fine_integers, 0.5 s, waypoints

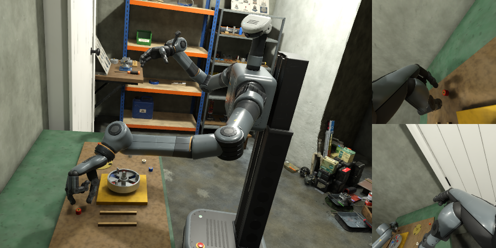R 510 -103 351, -3 92 -39, 100 1 -5, 96, tips 17 -13 122, 29 106 124, 6 107 125, -18 107 121. L 593 633 62, -13 46 -88, -85 -51 -14, 15, tips 16 -24 123, 25 -69 125, 6 -43 75, -13 -40 67. Camera 322 1357 648, -1 -92 -38, -99 -5 13
50966,-10256,35069,-15029,-14629,-9432,9600,1683,-1268,12194,2905,10595,12350,560,10698,12462,-1797,10678,12109,59255,63287,6248,-24122,13006,4947,1500,1640,-2447,12325,2547,-6860,12507,560,-4335,7473,-1311,-4023,6663

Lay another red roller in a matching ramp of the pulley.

50881,-10277,35106,-15010,-14629,-9435,9600,1682,-1267,12194,2905,10594,12350,560,10697,12462,-1797,10676,12109,59743,63812,5282,-23927,12897,5062,1506,1646,-2425,12327,2495,-6805,12505,560,-4335,7483,-1312,-4022,6673
